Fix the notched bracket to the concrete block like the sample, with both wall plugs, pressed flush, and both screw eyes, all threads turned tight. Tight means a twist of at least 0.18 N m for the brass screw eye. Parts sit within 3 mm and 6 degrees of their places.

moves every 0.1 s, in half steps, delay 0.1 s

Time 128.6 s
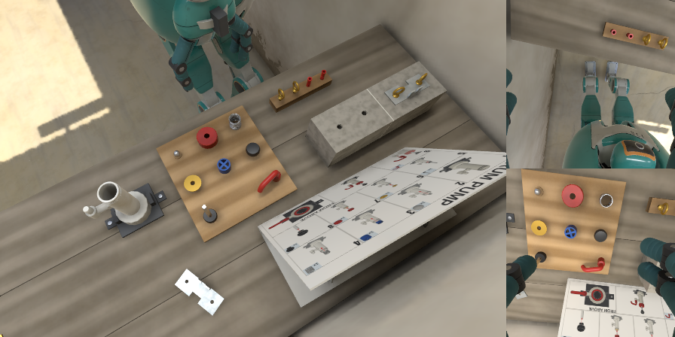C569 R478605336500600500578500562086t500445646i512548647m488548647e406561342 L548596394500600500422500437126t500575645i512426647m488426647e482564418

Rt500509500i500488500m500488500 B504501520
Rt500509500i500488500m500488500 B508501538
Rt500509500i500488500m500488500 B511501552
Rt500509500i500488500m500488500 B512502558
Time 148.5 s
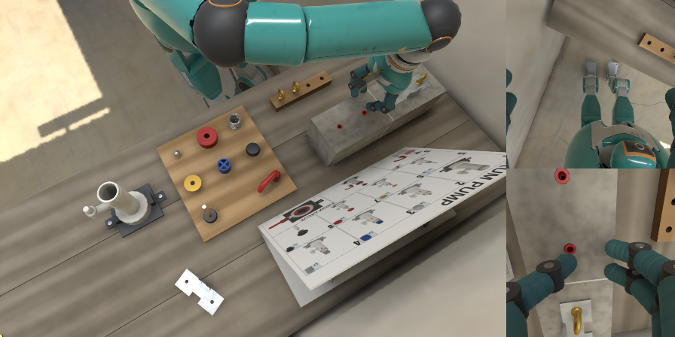C569 R555645345492599515450483585024t500479646i512520647m488519647e487584333 L565596412500600500439500421126t500575645i512426647m488426647e496564420

R500536500e503516497
R499530498e501510498
R500526500e501512498
R499530502t500497501e501514498
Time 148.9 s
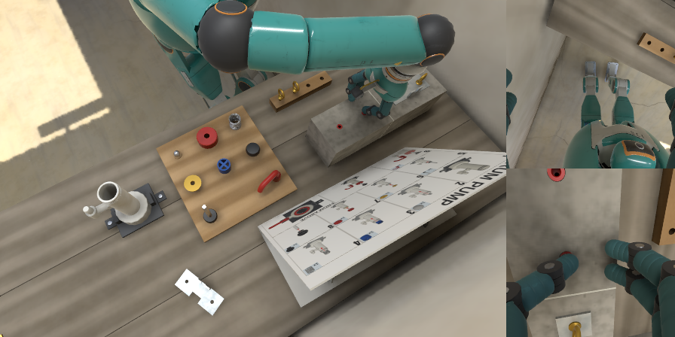C569 R556651346491598516451481585021t500482644i512520647m488520647e487586333 L565596412500600500439500421126t500575645i512426647m488426647e496564420

R497532503t500495502
R495532505t500493504
Rt500492505
R496522507t500490505
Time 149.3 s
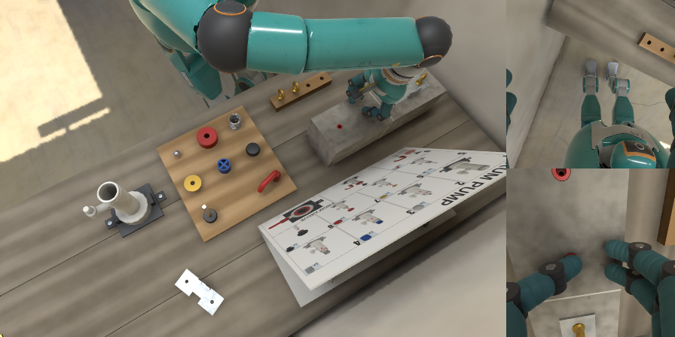C569 R556652345492599515451483585019t500484642i512520647m488520647e487587333 L565596412500600500439500421126t500575645i512426647m488426647e496565420

R496504507t500489506
R495482505t500489506
R497460503t500490504
R500446500t500496501
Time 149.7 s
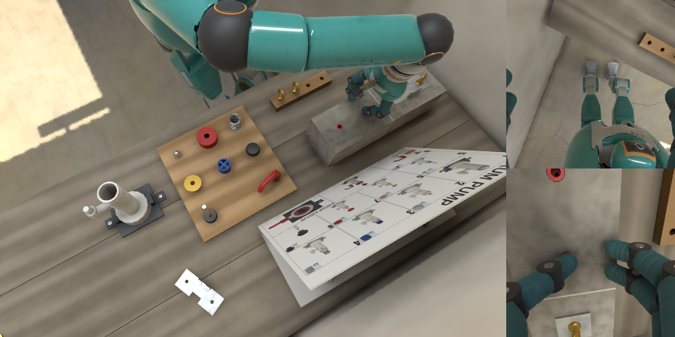C569 R555650346490598516450481585026t500477647i512520647m488520647e487586333 L565596412500600500439500421126t500575645i512426647m488426647e496565420

R500462500t500503498
Rt500506498
Rt500505498
R500500500
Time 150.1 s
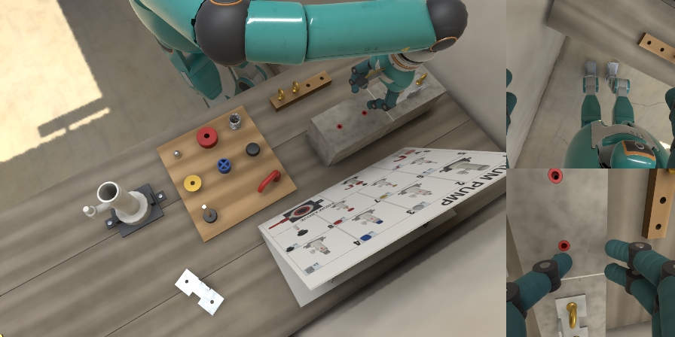C569 R555643346490598517451481585026t500477646i512520647m488520647e487583334 L565596412500600500439500421126t500575645i512426647m488426647e496564420

R497500497
R480502480500504500500e479490489
R462506458498510501500
R442508436498516499500
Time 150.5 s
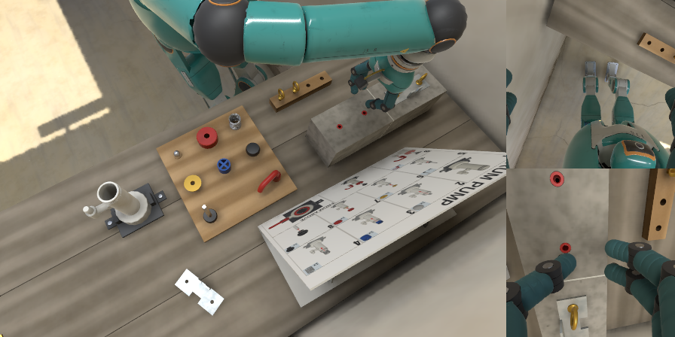C569 R554643344491598517452481585024t500479646i512520647m488520647e485583333 L565596412500600500439500421126t500575645i512426647m488426647e496565420

R430508423498522499500
R425508418498524499500e416496464
R425508418496526499500
R425508418496528499500
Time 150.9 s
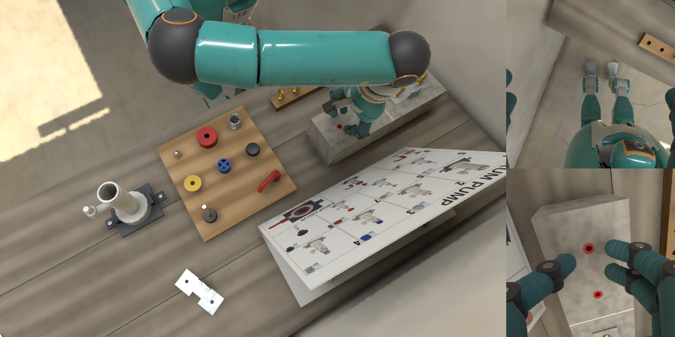C569 R540644329494599516464483592024t500479646i512520647m488520647e470582325 L565596412500600500439500421126t500575645i512426647m488426647e496565420

R425510418496530499500
R425508418494530500500e426500484
R425508418494532500500e432496493
R425508418494532500500
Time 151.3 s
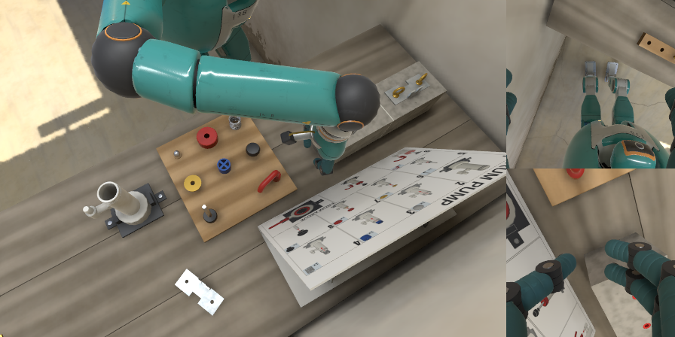C569 R523646312499599513485487598024t500479646i512520647m488520647e452583320 L565596412500600500439500421126t500575645i512426647m488426647e496564420

R425510418494534502500
R425508418494534502500
R426512420494532502500
R428510420494532502500e459504502
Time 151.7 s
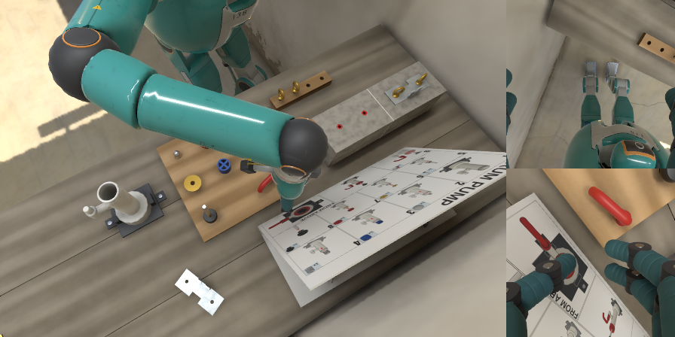C569 R507648294501600509510491599024t500479646i512520647m488520647e439584319 L565596412500600500439500421126t500575645i512426647m488426647e496564420

R427510418494532502500e469502502
R427512418494530502500e474504503
R426516420494530502500
R426516420494528502500
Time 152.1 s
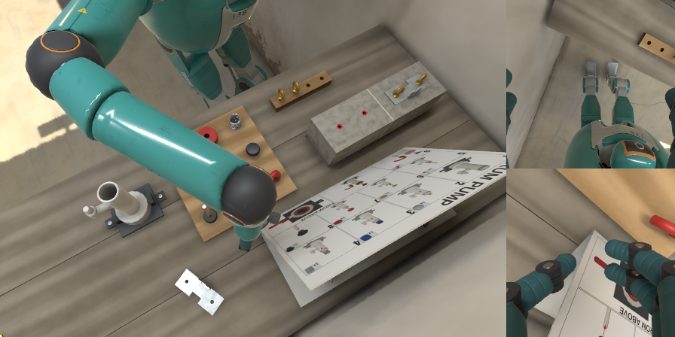C569 R491651277502600505533495594024t500479646i512520647m488520647e432585319 L565596412500600500439500421126t500575645i512426647m488426647e496565420

R426516420495526503500
R428522420495524503500
R433528424496522501500
R448536443496518501500
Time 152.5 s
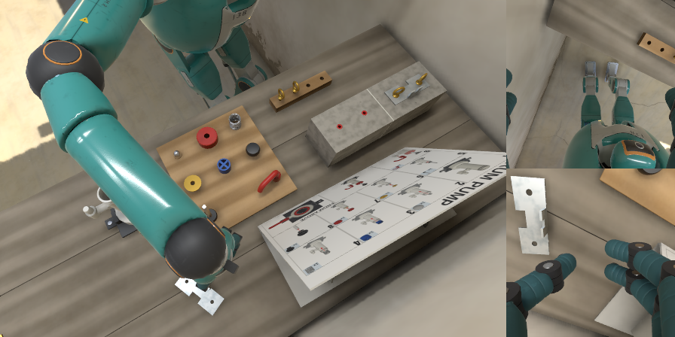C569 R475654259501600501551498586024t500479646i512520647m488520647e431589318 L565596412500600500439500421126t500575645i512426647m488426647e496565420

R466540463497512503500
R485526481
hold
hold
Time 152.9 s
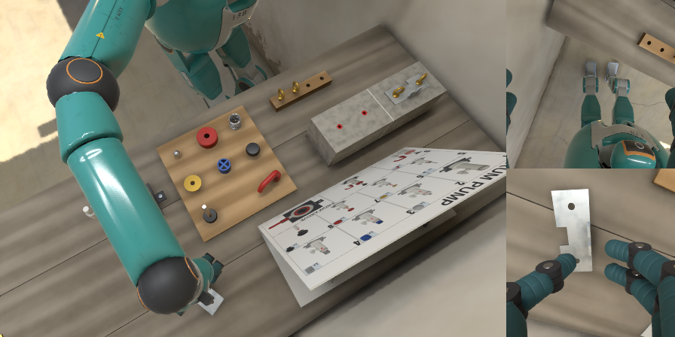C569 R467661250500600500559500581024t500479646i512520647m488520647e434594317 L565596412500600500439500421126t500575645i512426647m488426647e496565420

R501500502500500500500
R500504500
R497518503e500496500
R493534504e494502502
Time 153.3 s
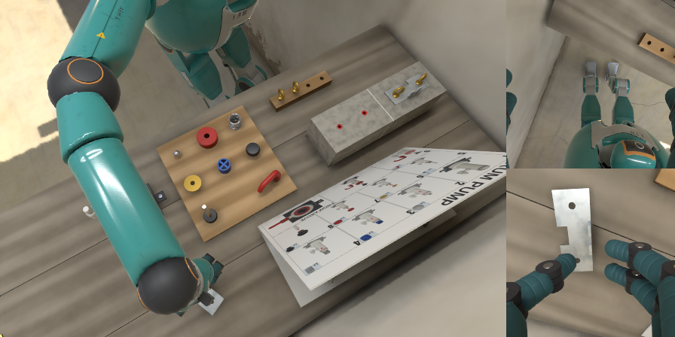C569 R467661250500600500559500581024t500479646i512520647m488520647e434594317 L565596412500600500439500421126t500575645i512426647m488426647e496565420

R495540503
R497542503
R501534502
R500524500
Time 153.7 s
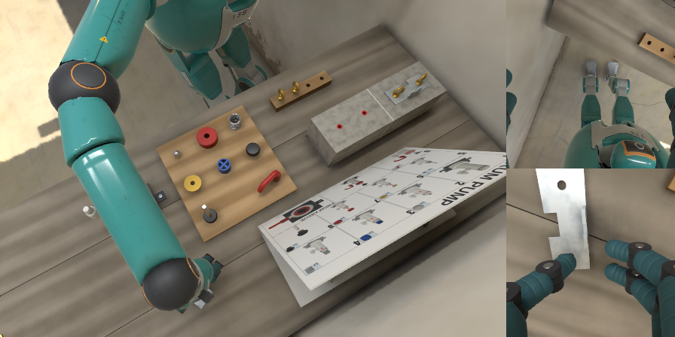C569 R466669251500600500559500581024t500479646i512520647m488520647e434596317 L565596412500600500439500421126t500575645i512426647m488426647e496565420

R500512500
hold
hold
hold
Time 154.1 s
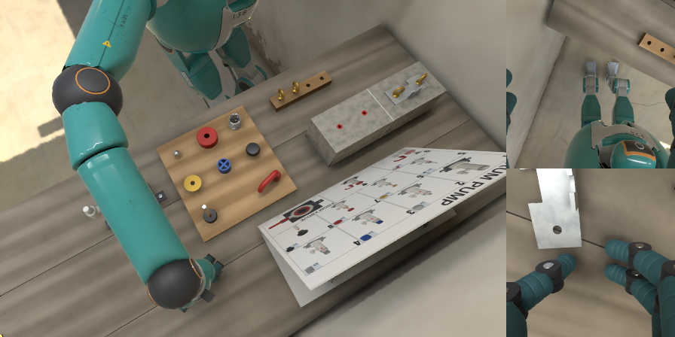C569 R466673251500600500559500581024t500479646i512520647m488520647e434597316 L565596412500600500439500421126t500575645i512426647m488426647e496564420

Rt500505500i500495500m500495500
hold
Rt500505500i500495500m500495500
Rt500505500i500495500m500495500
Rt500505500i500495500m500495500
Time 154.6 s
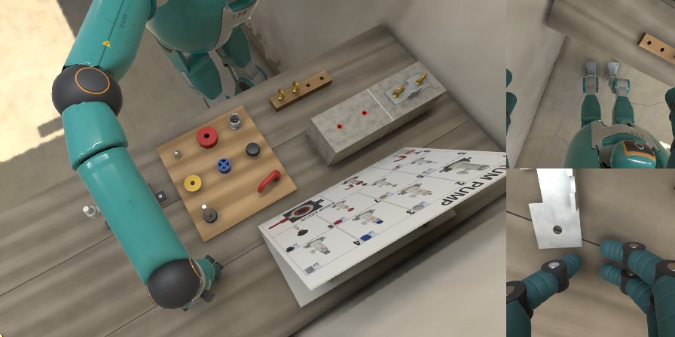C569 R466673251500600500559500581014t500484646i512515647m488515647e434597316 L565596412500600500439500421126t500575645i512426647m488426647e496564420

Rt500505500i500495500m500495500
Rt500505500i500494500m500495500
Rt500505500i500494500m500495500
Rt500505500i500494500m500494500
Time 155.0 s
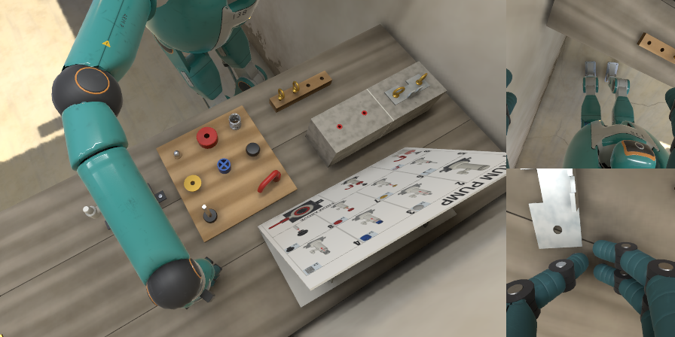C569 R466672251500600500559500581002t500490646i512509647m488509647e434597316 L565596412500600500439500421126t500575645i512426647m488426647e496564420

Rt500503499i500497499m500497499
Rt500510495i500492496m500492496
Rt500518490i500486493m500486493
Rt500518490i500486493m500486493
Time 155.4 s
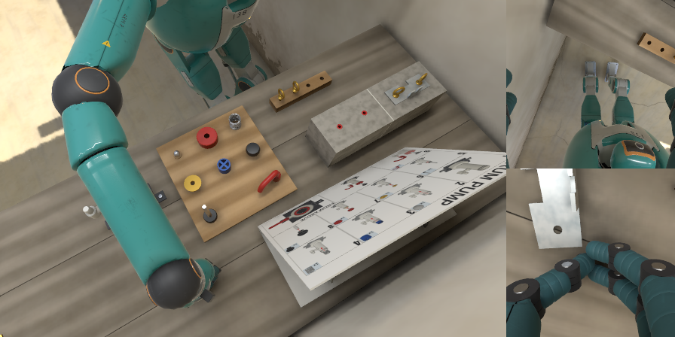C569 R465672251500600500559500581000t500496644i512504646m488504645e434597316 L565596412500600500439500421126t500575645i512426647m488426647e496564420

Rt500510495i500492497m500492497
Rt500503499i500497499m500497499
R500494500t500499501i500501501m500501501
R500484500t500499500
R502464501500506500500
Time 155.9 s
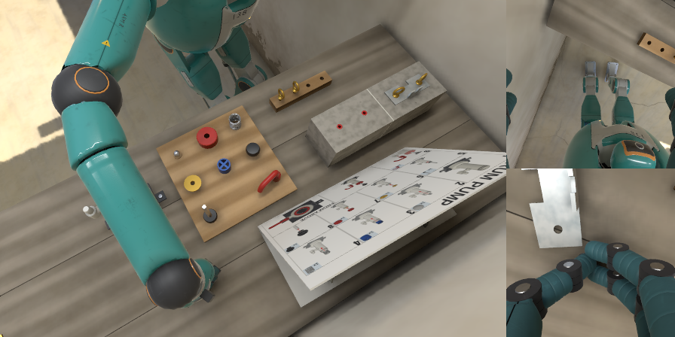C569 R465672251500600500559500581000t500496645i512504646m488504646e434597316 L565596412500600500439500421126t500575645i512426647m488426647e496565420

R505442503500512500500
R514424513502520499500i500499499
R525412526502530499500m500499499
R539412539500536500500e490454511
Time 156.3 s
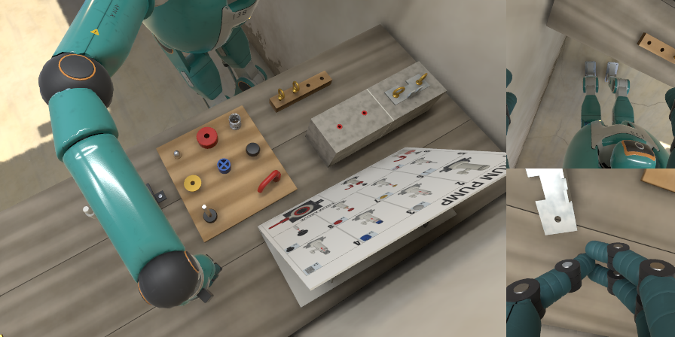C569 R468658253500600500568500573000t500495644i512504646m488504646e432592317 L565596412500600500439500421126t500575645i512426647m488426647e496564420

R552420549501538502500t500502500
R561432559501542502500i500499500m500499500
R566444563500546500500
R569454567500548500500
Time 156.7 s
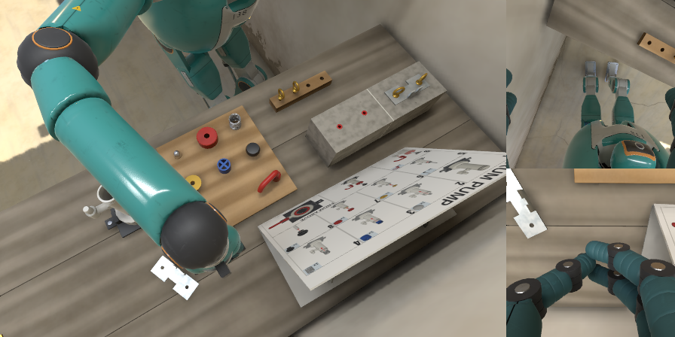C569 R479642264500600500587500550000t500496645i512504646m488504646e430584320 L565596412500600500439500421126t500575645i512426647m488426647e496564420

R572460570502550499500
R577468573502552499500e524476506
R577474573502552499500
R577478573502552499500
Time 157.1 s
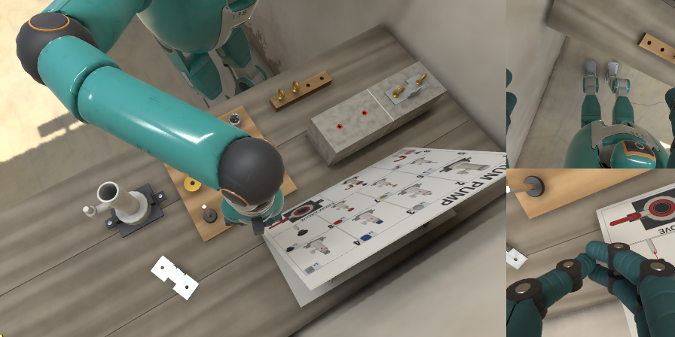C569 R495634279500600500599500515000t500496645i512504646m488504646e433579321 L565596412500600500439500421126t500575645i512426647m488426647e496565420

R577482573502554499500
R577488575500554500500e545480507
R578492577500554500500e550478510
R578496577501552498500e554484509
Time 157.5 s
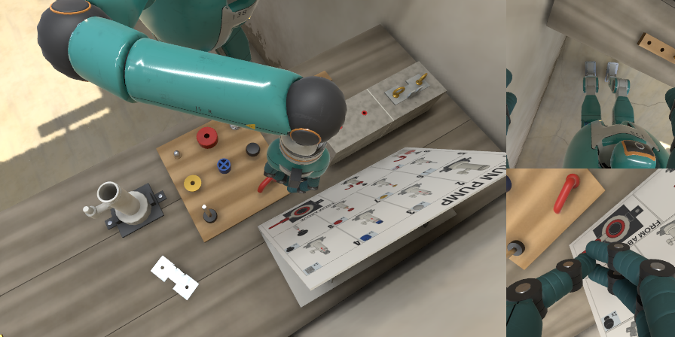C569 R512631295499600500597501476000t500496645i512504646m488504646e442575322 L565596412500600500439500421126t500575645i512426647m488426647e496564420

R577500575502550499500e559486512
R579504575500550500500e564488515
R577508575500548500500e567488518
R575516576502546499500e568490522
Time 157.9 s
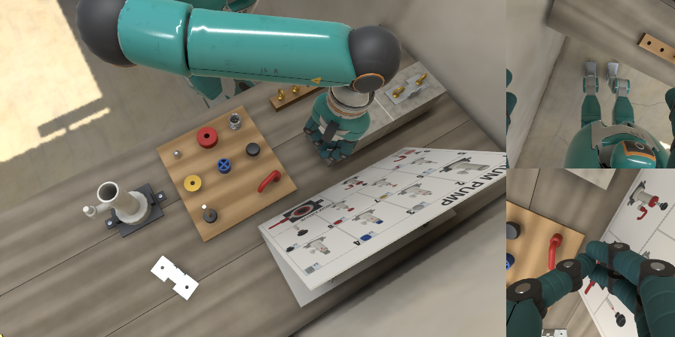C569 R529631311499600500582500442000t500496645i512504646m488504646e455572324 L565596412500600500439500421126t500575645i512426647m488426647e496564420

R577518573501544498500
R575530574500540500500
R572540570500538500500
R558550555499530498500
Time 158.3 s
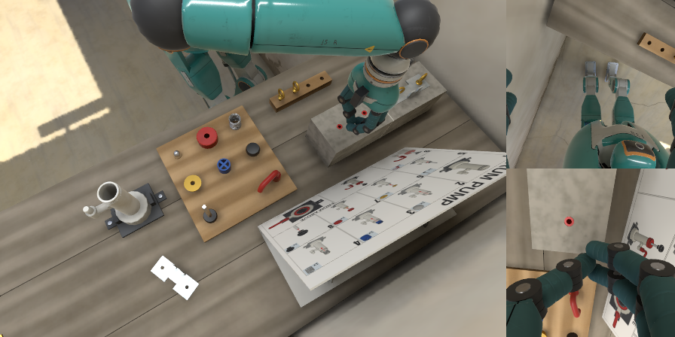C569 R545636327499600500560500420000t500496645i512504646m488504646e470571330 L565596412500600500439500421126t500575645i512426647m488426647e496565420

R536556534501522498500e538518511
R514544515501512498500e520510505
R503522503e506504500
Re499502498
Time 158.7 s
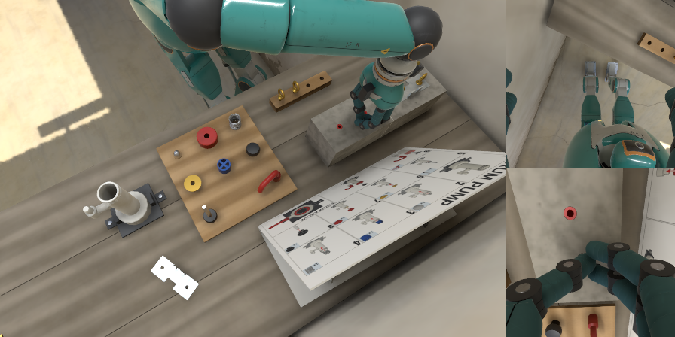C569 R552646334500600500548500412000t500496645i512504646m488504646e480574333 L565596412500600500439500421126t500575645i512426647m488426647e496565420

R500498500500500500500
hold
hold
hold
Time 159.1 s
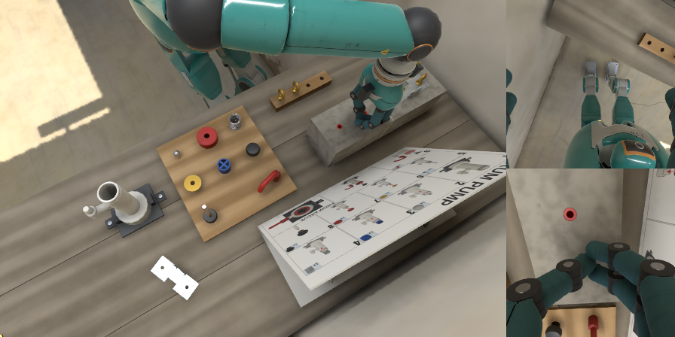C569 R552646334500600500548500412000t500496645i512504646m488504646e480574333 L565596412500600500439500421126t500575645i512426647m488426647e496565420

hold
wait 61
R477500483500492500500
R451498463500482500500t500497500i500502500m500502500
R428492446500472500500t500490500i500509500m500509500
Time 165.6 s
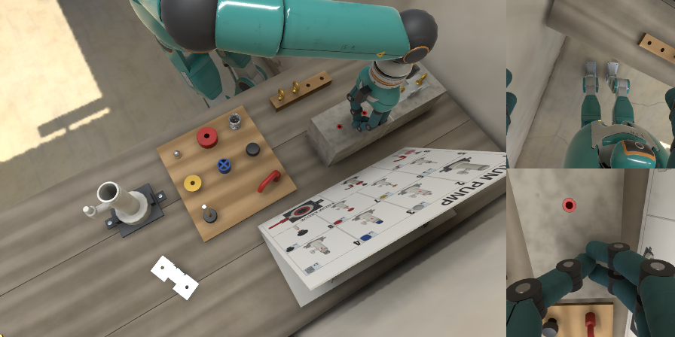C569 R549646331500600500551500414000t500496645i512504646m488504646e478574332 L565596413500600500439500421126t500575645i512426647m488426647e496565420

R416488437500464500500t500484500i500515500m500515500e415496468
R410486432500460500500e408496472
R410486432500456500500e412500477
R410486432498452501500m500504500
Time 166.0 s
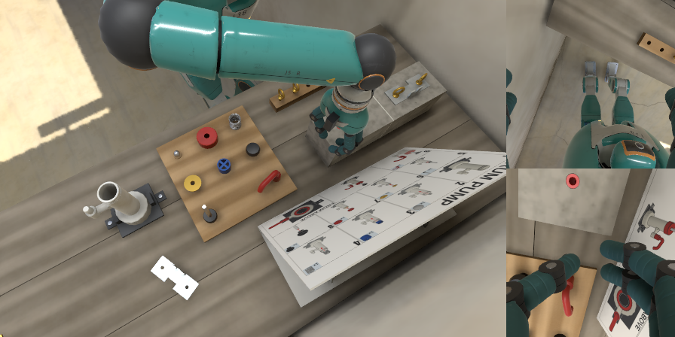C569 R531643318501600500572500431019t500481645i512517646m488517646e460574325 L565596412500600500439500421126t500575645i512426647m488426647e496564420

R408486433499448502500i500502500
R408486433501446502500
R410490432501444502500
R410490432498442501500e428510500
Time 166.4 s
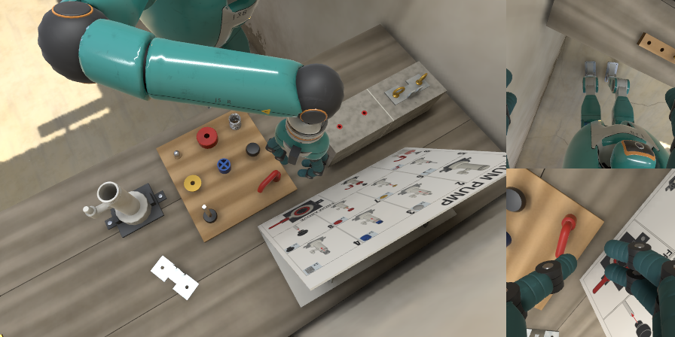C569 R511641304500600500593500464023t500479645i512520646m488520646e442576321 L565596412500600500439500421126t500575645i512426647m488426647e496565420

R410492432498442501500e433506505
R408492433500442500500
R408496433501442502500
R410500432499444502500
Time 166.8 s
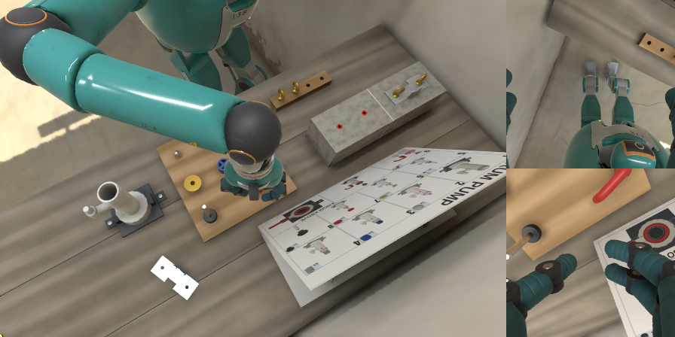C569 R491639290501600500600499506024t500479645i512520646m488520646e426578322 L565596412500600500439500421126t500575645i512426647m488426647e496564420

R410504432498444501500
R411508434500446500500
R411514434501448502500
R413524436499450502500
